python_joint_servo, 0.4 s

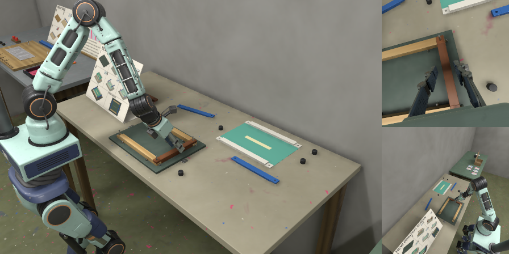R joints 15 35 -33 129 98 37 -131, 433 -252 53, 50 1 -87, 2 -100 0, 46. Torso joints 391. Base. Camera -310 -1213 879, 56 65 -52, 74 -67 -4
arm.servo_j([0.255, 0.607, -0.583, 2.256, 1.712, 0.653, -2.291])
arm.gripper.move(0.046)
torso.move(0.391)
base.move(0.000, 0.000, 0.000)

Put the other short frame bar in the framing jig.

arm.servo_j([0.136, 0.513, -0.579, 2.180, 1.386, 0.646, -2.068])
arm.gripper.move(0.050)
